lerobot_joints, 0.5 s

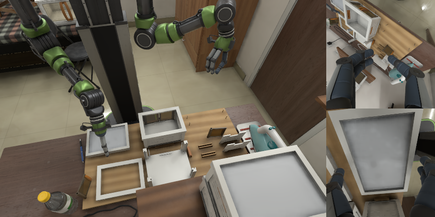R joints -33 -14 90 -28 -46 -132, 374 -73 57, -2 0 -100, -100 1 2, 126, tips 0 -90 136, 12 88 137, -12 88 137. L joints 64 -9 129 0 -103 -126, 284 466 314, 41 -35 -84, -28 83 -48, 32, tips 0 25 146, 12 -24 147, -12 -24 146. Torso joints 789. Base. Camera 830 126 842, -59 11 -80, 20 98 -1
{"right_j1.pos": -33.0, "right_j2.pos": -13.9, "right_j3.pos": 90.5, "right_j4.pos": -28.2, "right_j5.pos": -46.3, "right_j6.pos": -132.5, "right_grip.pos": 100, "right_thumb_x.pos": 0.0, "right_thumb_y.pos": -89.9, "right_thumb_z.pos": 136.2, "right_index_x.pos": 11.5, "right_index_y.pos": 88.2, "right_index_z.pos": 137.3, "right_middle_x.pos": -11.5, "right_middle_y.pos": 88.2, "right_middle_z.pos": 137.3, "left_j1.pos": 63.6, "left_j2.pos": -8.7, "left_j3.pos": 129.3, "left_j4.pos": 0.1, "left_j5.pos": -103.3, "left_j6.pos": -125.6, "left_grip.pos": 25, "left_thumb_x.pos": 0.0, "left_thumb_y.pos": 25.0, "left_thumb_z.pos": 145.6, "left_index_x.pos": 11.5, "left_index_y.pos": -23.8, "left_index_z.pos": 146.5, "left_middle_x.pos": -11.5, "left_middle_y.pos": -23.8, "left_middle_z.pos": 146.4, "t1.pos": 788.8, "forward.pos": 0.0, "left.pos": 0.0, "turn_left.pos": 0.0}

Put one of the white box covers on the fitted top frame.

{"right_j1.pos": -33.1, "right_j2.pos": -13.0, "right_j3.pos": 87.3, "right_j4.pos": -29.2, "right_j5.pos": -44.6, "right_j6.pos": -131.0, "right_grip.pos": 100, "right_thumb_x.pos": 0.0, "right_thumb_y.pos": -87.5, "right_thumb_z.pos": 138.1, "right_index_x.pos": 11.5, "right_index_y.pos": 86.9, "right_index_z.pos": 138.7, "right_middle_x.pos": -11.5, "right_middle_y.pos": 86.9, "right_middle_z.pos": 138.7, "left_j1.pos": 63.6, "left_j2.pos": -8.7, "left_j3.pos": 129.3, "left_j4.pos": 0.1, "left_j5.pos": -103.3, "left_j6.pos": -125.6, "left_grip.pos": 25, "left_thumb_x.pos": 0.0, "left_thumb_y.pos": 25.1, "left_thumb_z.pos": 145.6, "left_index_x.pos": 11.5, "left_index_y.pos": -23.9, "left_index_z.pos": 146.5, "left_middle_x.pos": -11.5, "left_middle_y.pos": -23.9, "left_middle_z.pos": 146.4, "t1.pos": 788.9, "forward.pos": 0.0, "left.pos": 0.0, "turn_left.pos": 0.0}
